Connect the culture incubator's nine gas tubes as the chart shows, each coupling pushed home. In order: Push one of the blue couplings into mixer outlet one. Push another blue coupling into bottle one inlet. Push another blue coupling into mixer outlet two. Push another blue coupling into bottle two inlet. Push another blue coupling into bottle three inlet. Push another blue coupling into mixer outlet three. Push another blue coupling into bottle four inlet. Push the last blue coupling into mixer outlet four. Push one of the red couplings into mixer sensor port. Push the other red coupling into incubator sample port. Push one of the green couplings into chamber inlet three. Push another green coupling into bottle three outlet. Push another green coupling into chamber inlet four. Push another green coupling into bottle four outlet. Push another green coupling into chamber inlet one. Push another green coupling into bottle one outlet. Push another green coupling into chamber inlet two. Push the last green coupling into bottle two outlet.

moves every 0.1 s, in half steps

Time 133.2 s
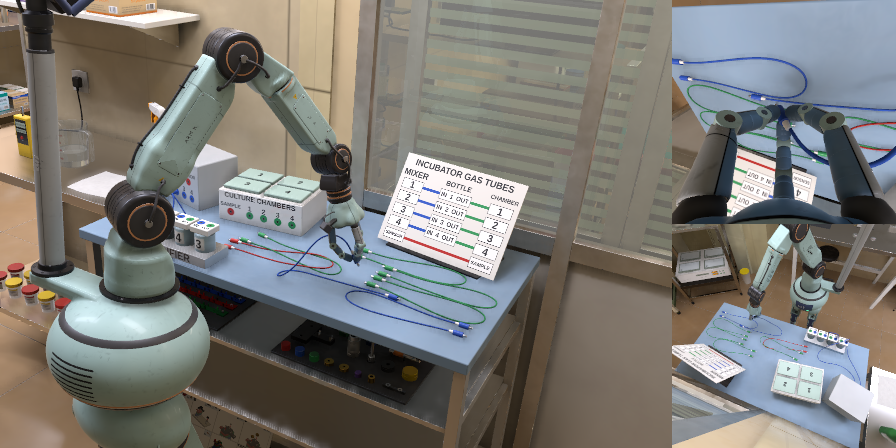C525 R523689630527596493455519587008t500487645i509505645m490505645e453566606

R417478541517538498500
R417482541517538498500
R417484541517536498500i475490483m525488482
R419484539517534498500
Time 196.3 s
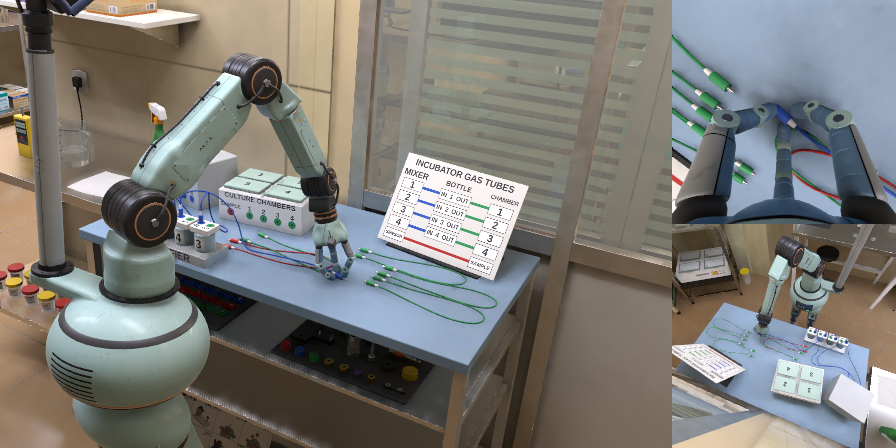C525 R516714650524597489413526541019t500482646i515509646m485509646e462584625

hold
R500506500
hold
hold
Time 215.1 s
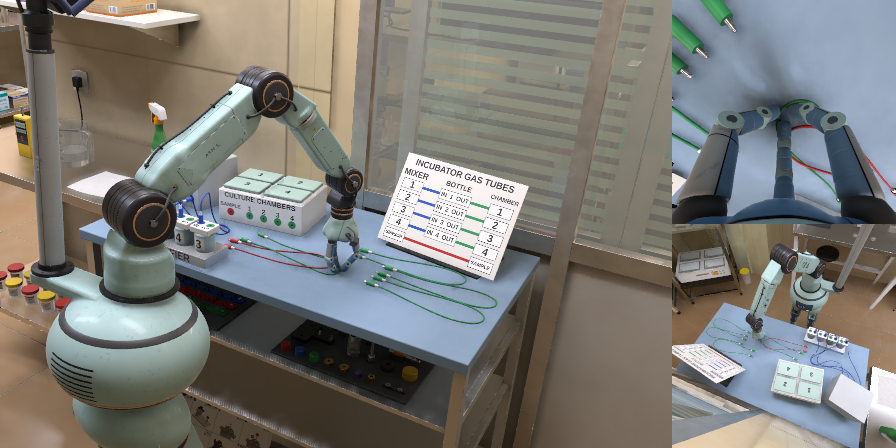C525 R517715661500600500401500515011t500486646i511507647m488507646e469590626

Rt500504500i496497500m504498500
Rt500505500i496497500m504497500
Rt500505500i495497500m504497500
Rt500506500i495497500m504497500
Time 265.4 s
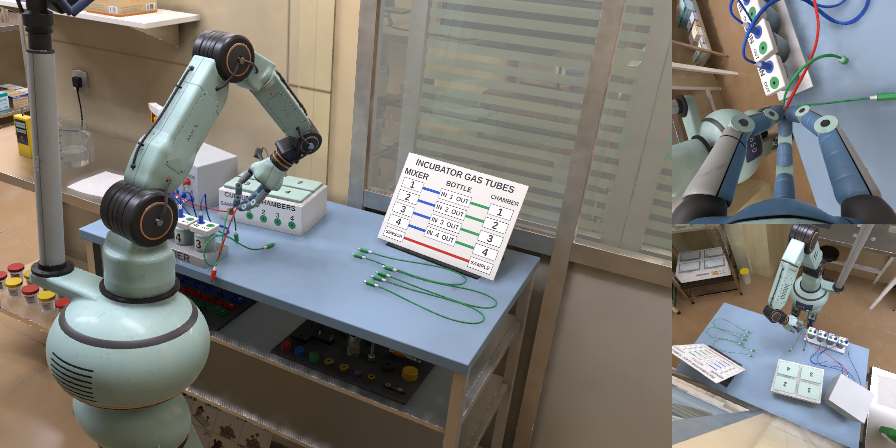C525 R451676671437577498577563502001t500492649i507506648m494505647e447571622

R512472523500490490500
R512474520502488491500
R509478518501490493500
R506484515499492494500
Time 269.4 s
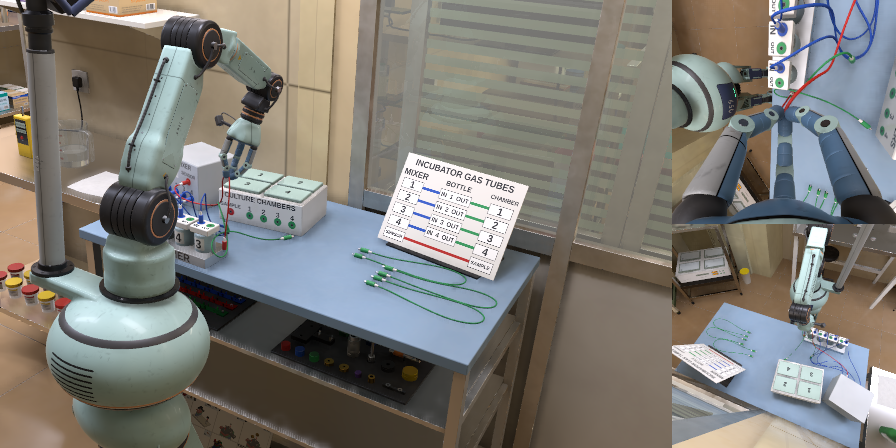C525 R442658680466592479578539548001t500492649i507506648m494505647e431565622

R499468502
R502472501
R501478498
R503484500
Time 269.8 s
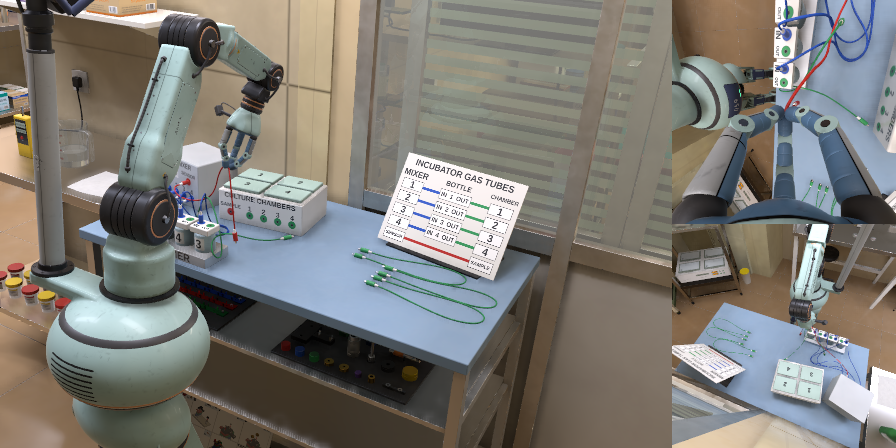C525 R442652681466592479578540548001t500492649i507506648m494505647e430564620

hold
R500498500
hold
hold
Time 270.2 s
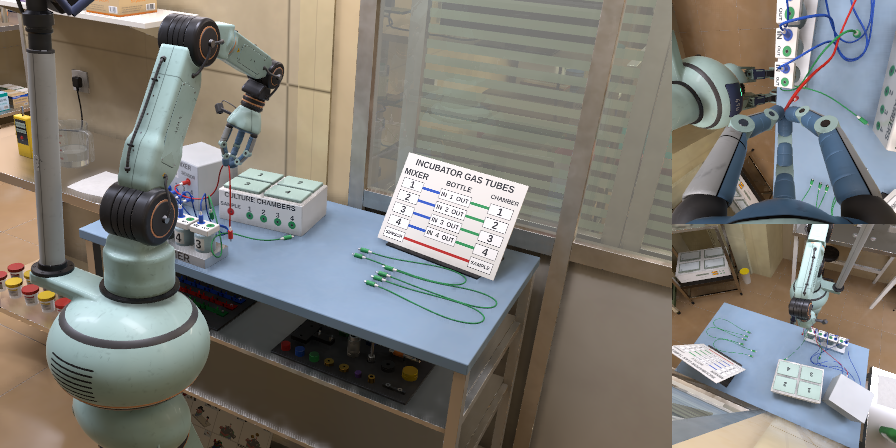C525 R442651681466592479578540548001t500492649i507506648m494505647e430564620

hold
hold
hold
hold
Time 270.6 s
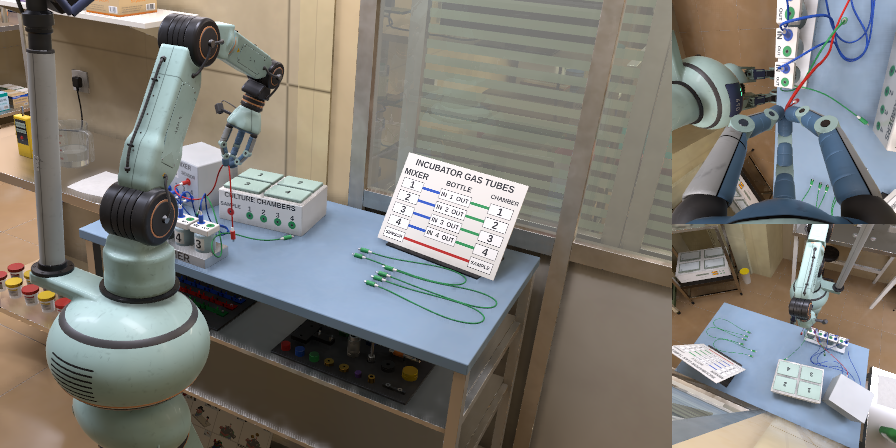C525 R442651681466591479578540548001t500492649i507506648m494505647e430564620

hold
hold
hold
hold
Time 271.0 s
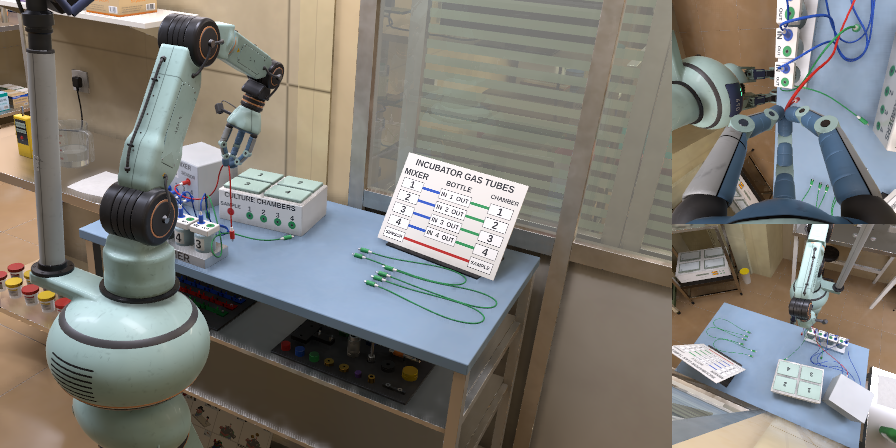C525 R442651681466591479578540548001t500492649i507506648m494505647e430564620

hold
hold
hold
hold
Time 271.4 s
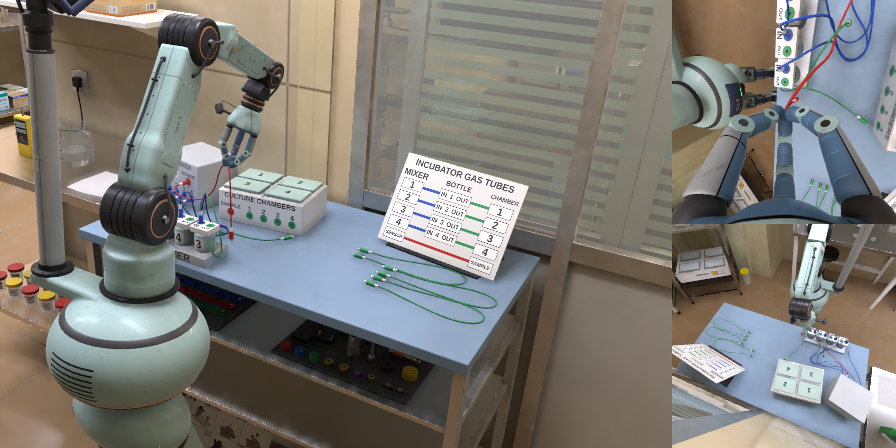C525 R442651681466591479578540548001t500492649i507506648m494505647e430564620

hold
hold
hold
hold
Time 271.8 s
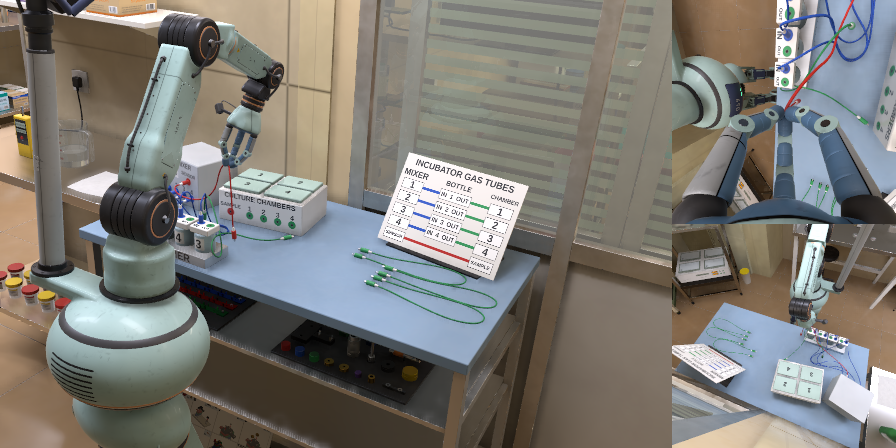C525 R442651681466591479578540548001t500492649i507506648m494505647e430564620

hold
hold
hold
hold
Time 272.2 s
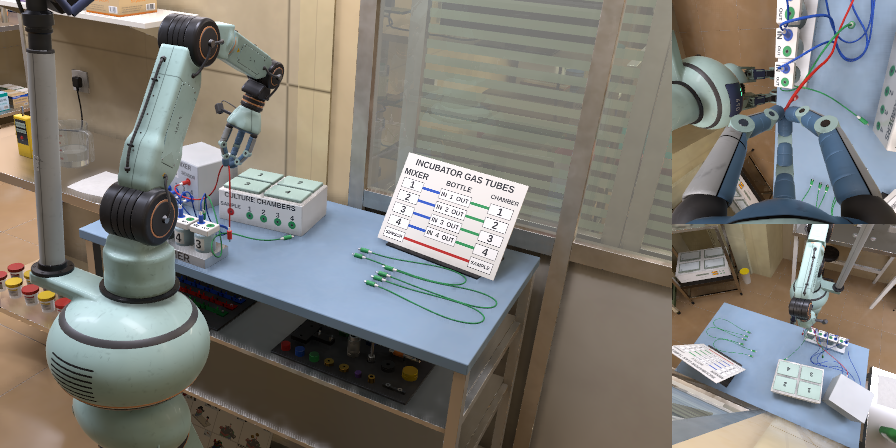C525 R442651681466591479578540548001t500492649i507506648m494505647e430564620

hold
hold
hold
hold
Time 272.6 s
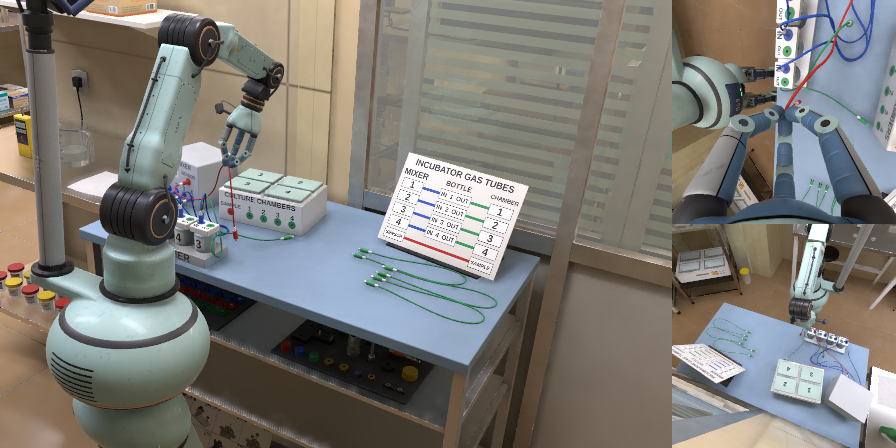C525 R442651681466591479578540548001t500492649i507506648m494505647e430564620

hold
hold
hold
hold
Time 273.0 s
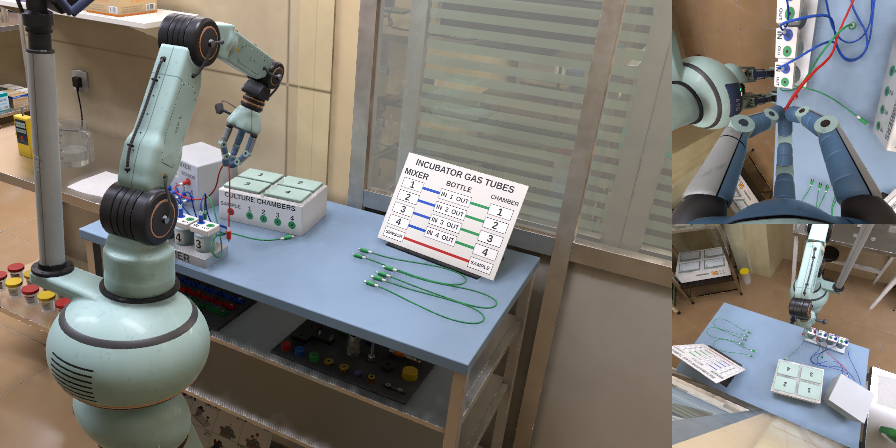C525 R442651681466591479578540548001t500492649i507506648m494505647e430564620

hold
hold
hold
hold
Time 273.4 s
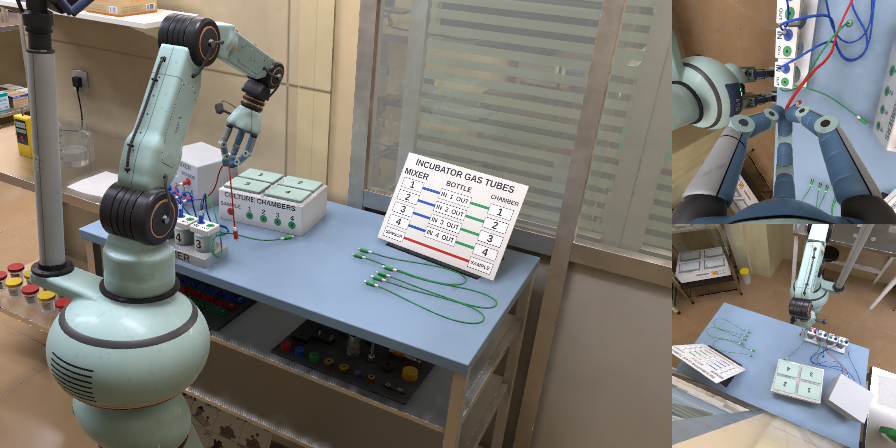C525 R442651681466591479578540548001t500492649i507506648m494505647e430564620

hold
hold
hold
hold
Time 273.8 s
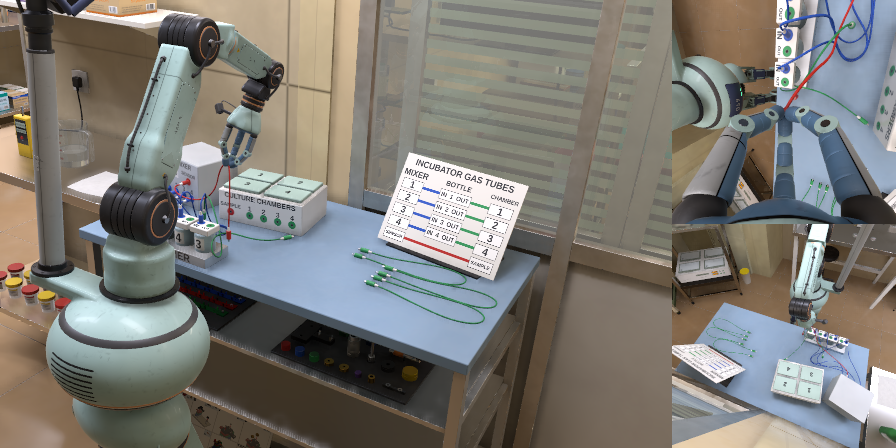C525 R442651681466591479578540548001t500492649i507506648m494505647e430564620

hold
hold
hold
hold
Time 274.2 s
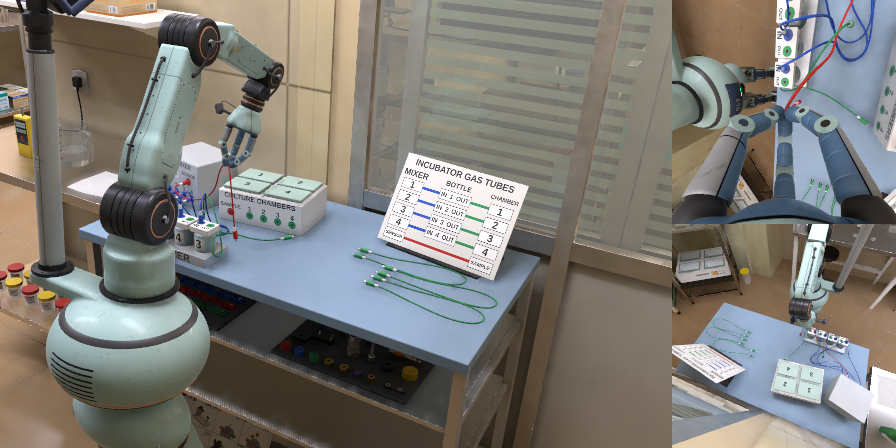C525 R442651681466591479578540548001t500492649i507506648m494505647e430564620

hold
hold
hold
hold
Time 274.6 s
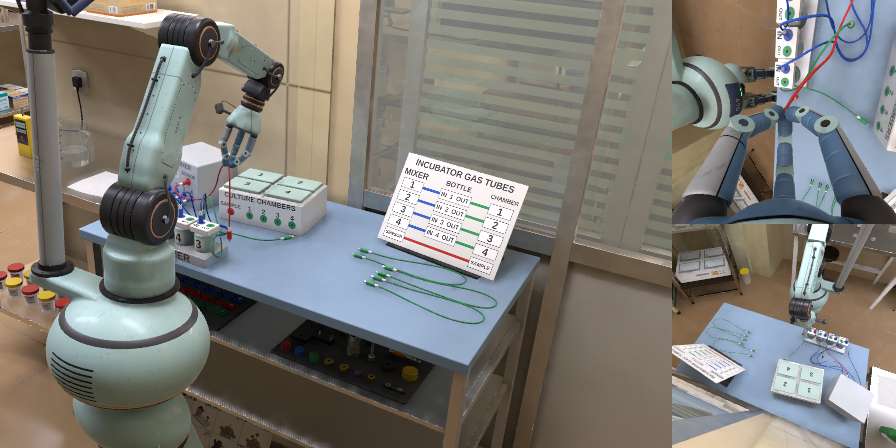C525 R442651681466591479578540548001t500492649i507506648m494505647e430564620

hold
hold
hold
hold
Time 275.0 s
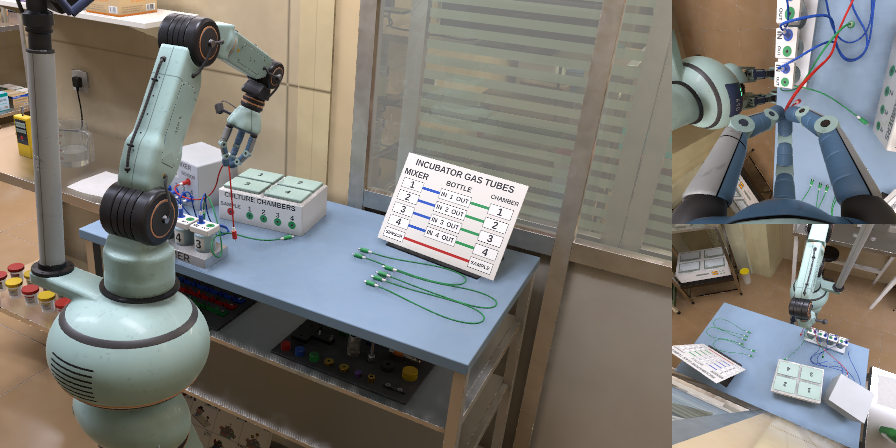C525 R442651681466591479578540548001t500492649i507506648m494505647e430564620

hold
hold
R509506502500494500500
R520514504500488500500
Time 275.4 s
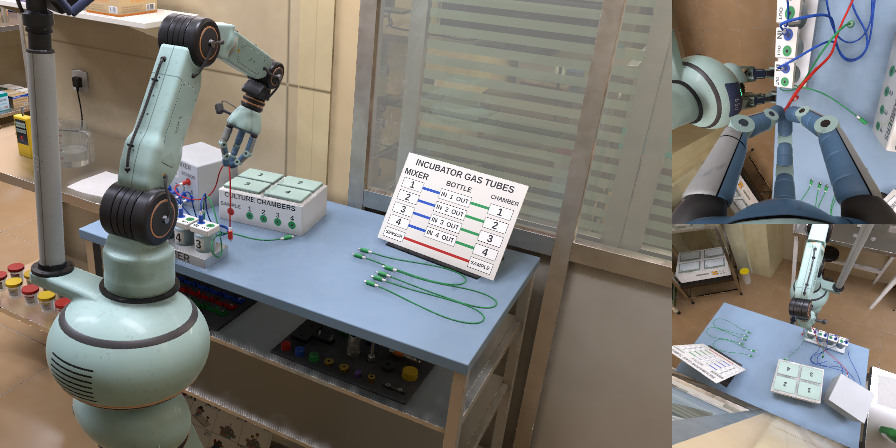C525 R443652681466592478577540549001t500492649i507506648m494505647e430564621

R529522506500482500500
R536524506500478500500
R544528510500472500500
R550528515500466500500
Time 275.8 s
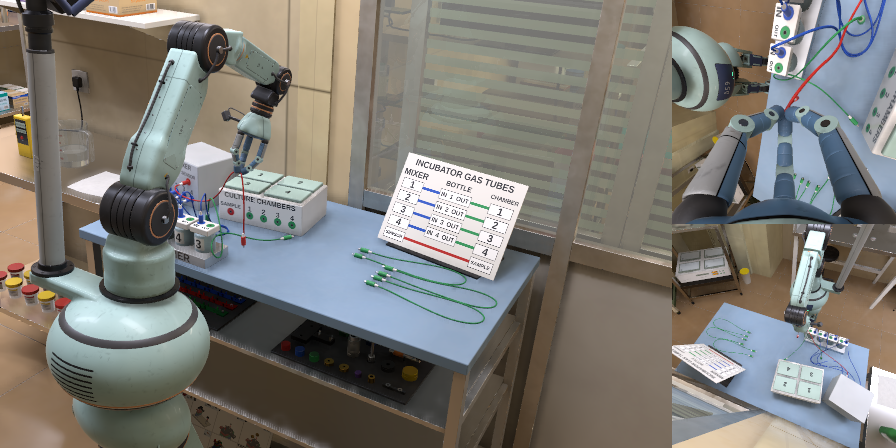C525 R451657682470591473568541561001t500492649i507506648m494505647e434569627

R548524521500464500500
R543522523500464500500
R541522523500464500500i493493495m506495496
R538524520500468497500i494494496m505495497
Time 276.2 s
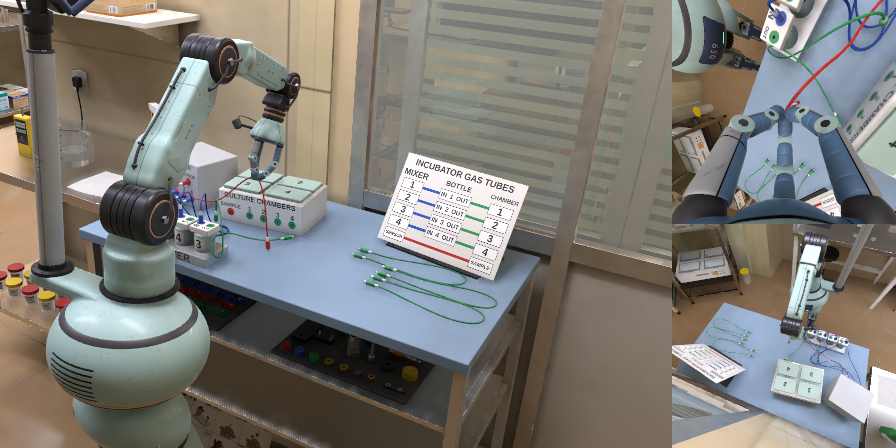C525 R461662687478591465549541577001t500492649i506506648m494505647e439577635

R530536514
R519548505501504498500
R507550495500520500500
R493542486500532500500
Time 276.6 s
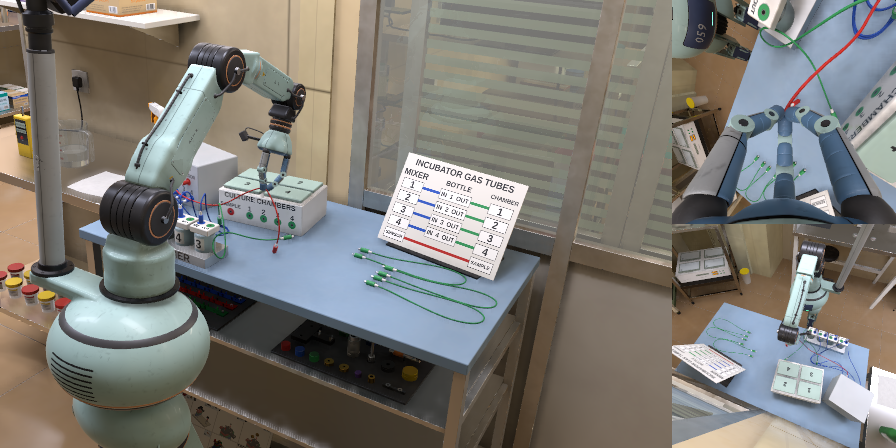C525 R465671688479591465549541577001t500492649i506506648m494505647e442582639

R487536481500536500500
R484532479501536498500
R482528478501536498500
R482526478500536500500
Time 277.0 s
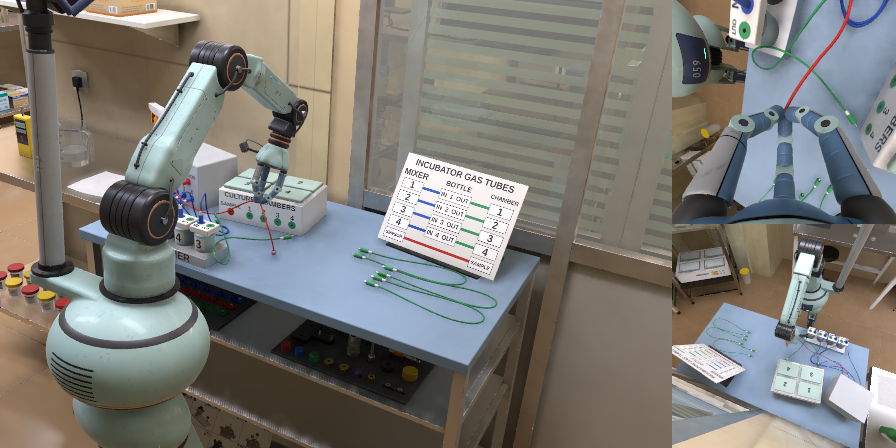C525 R462679684471591472568540561001t500492649i506506648m494505647e443579636

R482526478502536501500t500509496i493493496
R484530479500536500500t500508496i494494496
R487532481500536500500
R490538484500536500500
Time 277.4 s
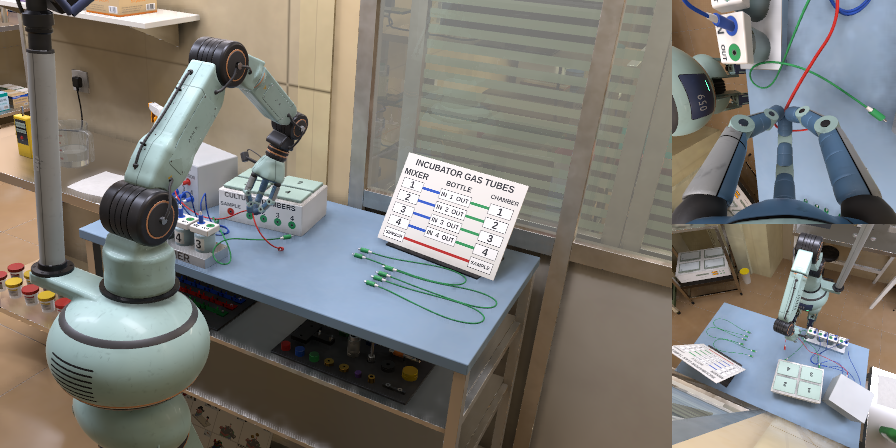C525 R458685680464591481582541541001t500492649i506506648m494505647e444577632

R492542488500536500500
R495548491500536500500
R498554493500534500500
R501558498501534498500
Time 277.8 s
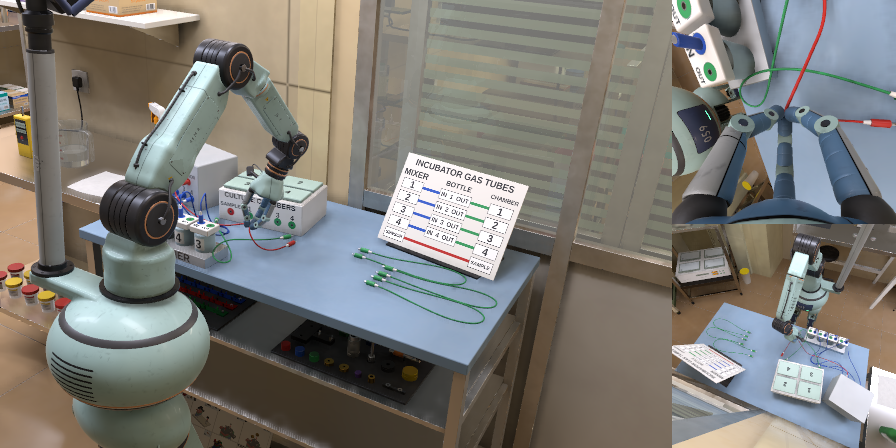C525 R457696678460591491590541518001t500492649i506506648m494505647e447578632

R503556503501530498500t500509496
R505552504500526500500i493493495m506495496
R506546505500520500500t500510495i492493495m507494495
R506538505501516498500t500509496i494494496m505496497
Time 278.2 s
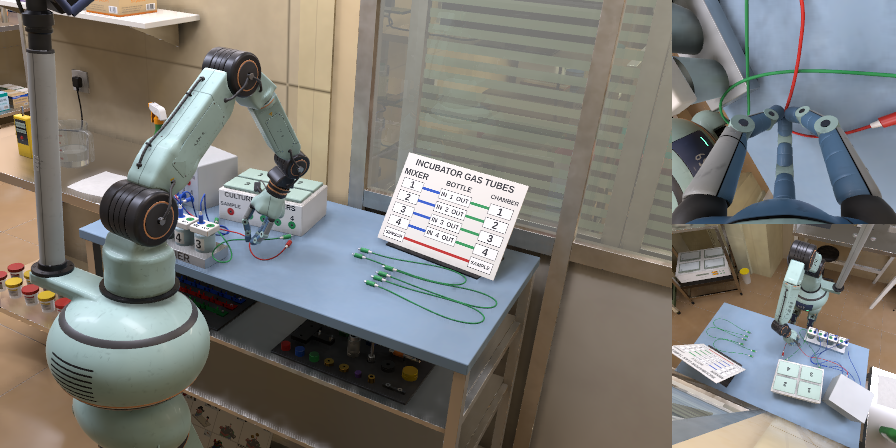C525 R458707679459591499591541500000t500492649i506506648m494505647e451583635

R505530504501512498500
R503520503500508500500
R500510503502506501500
hold
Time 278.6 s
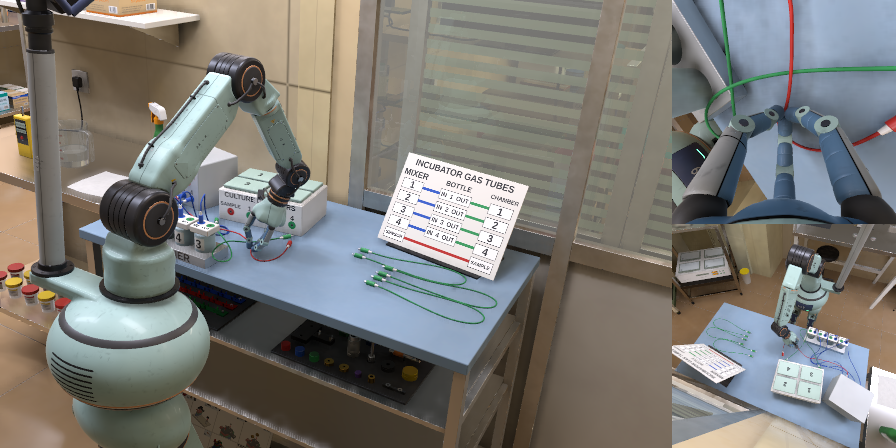C525 R458712680459591503591541493001t500492649i506506648m494505647e452586636

R500500500501500498500
hold
hold
hold
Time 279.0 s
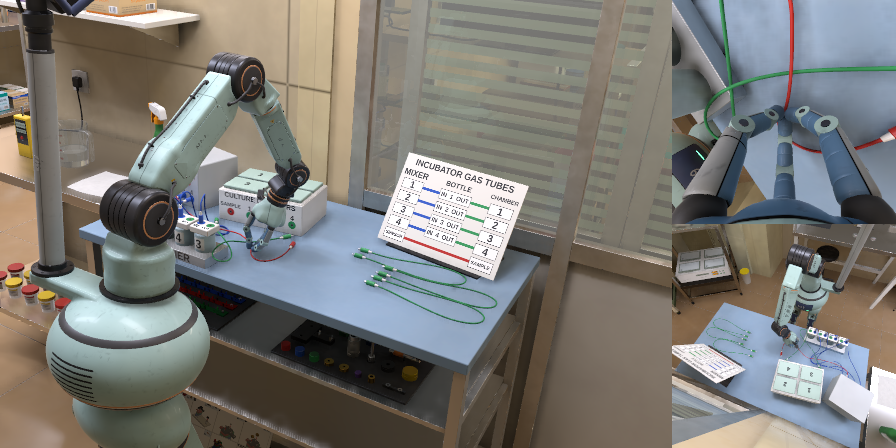C525 R458712680460591503591540494001t500492649i506506648m494505647e452586636

hold
hold
hold
hold
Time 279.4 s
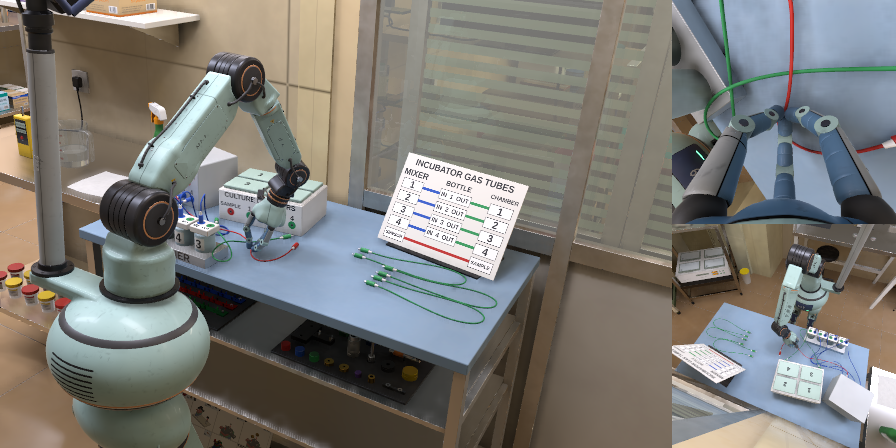C525 R458712680460592503591540494001t500492649i506506648m494505647e452586636

hold
Rt500507496i496495496m503496497
Rt500499497i502498498m497500498
Rt500491498i509502499m491503499
